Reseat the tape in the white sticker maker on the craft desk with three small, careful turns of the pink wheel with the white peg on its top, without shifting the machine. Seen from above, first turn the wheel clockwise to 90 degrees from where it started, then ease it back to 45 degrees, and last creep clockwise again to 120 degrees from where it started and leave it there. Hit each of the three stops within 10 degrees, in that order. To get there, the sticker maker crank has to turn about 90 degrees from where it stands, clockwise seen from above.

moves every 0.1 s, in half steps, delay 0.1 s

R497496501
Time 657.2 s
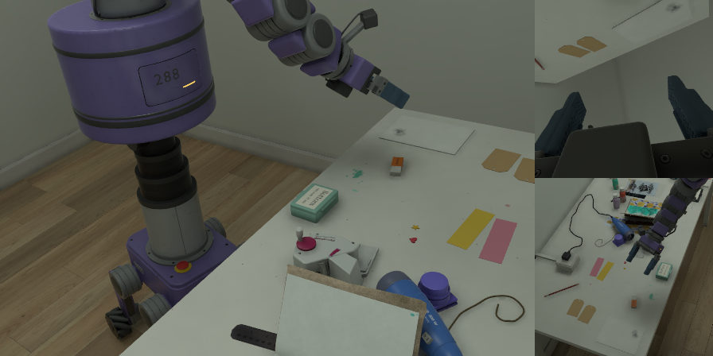C532 R548609487567563539453495588094e481514469

R489496487495498497500
R476500470485494494500
R455504446472488489500
R435506424459482483500
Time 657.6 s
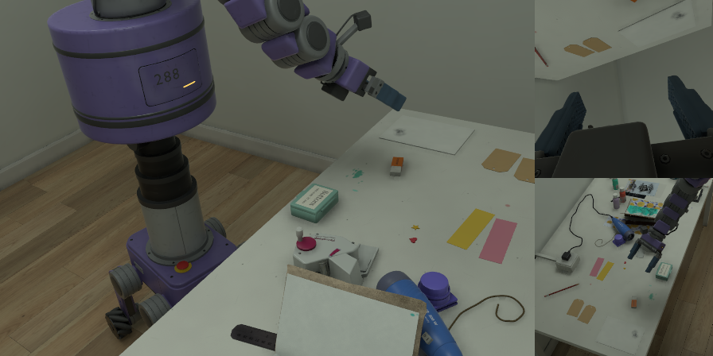C532 R544609483567564536450504586094e479514467

R426510412452478484500
R426514412451476486500
R429518415451476493500
R430520416451476502500
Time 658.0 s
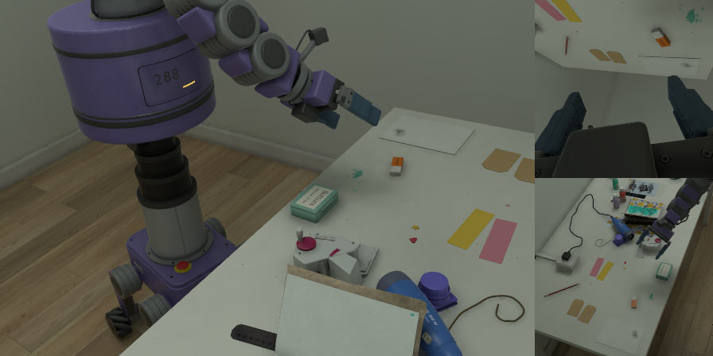C532 R529612464570567525439539569094e461516459

R435518424452474512500
R440518428454472520500
R443520435457472526500
R444522440463470532500
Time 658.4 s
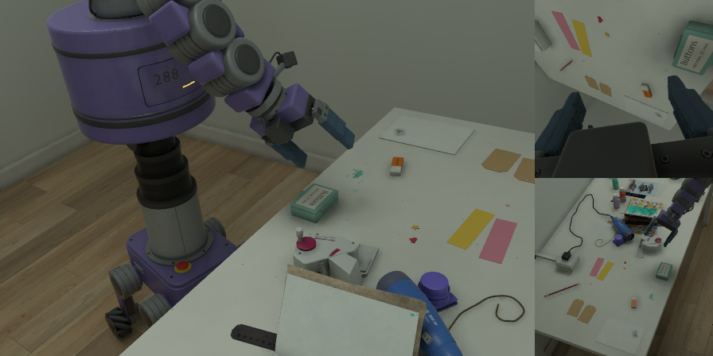C532 R515617447559580512423551538094e455514456

R446522446468468535500
R449522448472468537500
R453520453475466539500
R455520458479464541500
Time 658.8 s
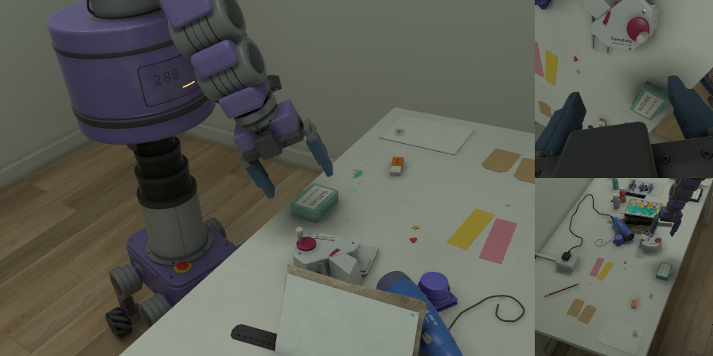C532 R503623434534594504406534506094e463510455

R460520465484464539500
R466518471491466536500
R474516481496474528500
R484508488497482517500
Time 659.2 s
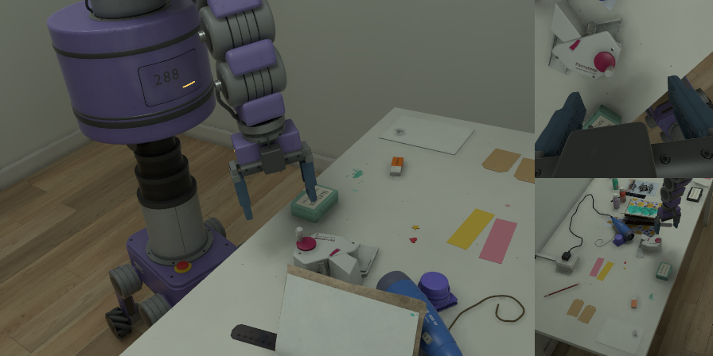C532 R494628427506600501403506478094e474514457

R491502495497488510500
hold
R498498503
R498498503
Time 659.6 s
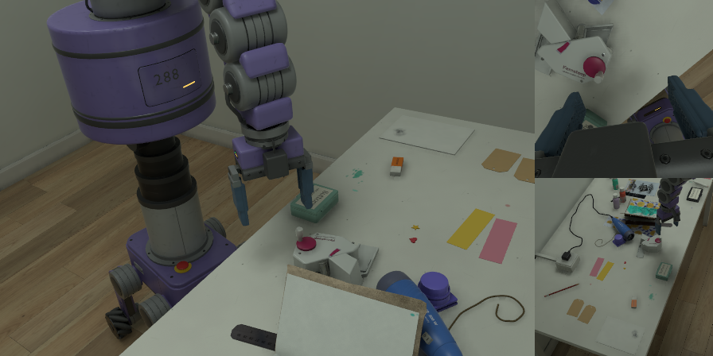C532 R493629425500600500404500471094e476516457

hold
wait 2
R500494504
hold
R499496502
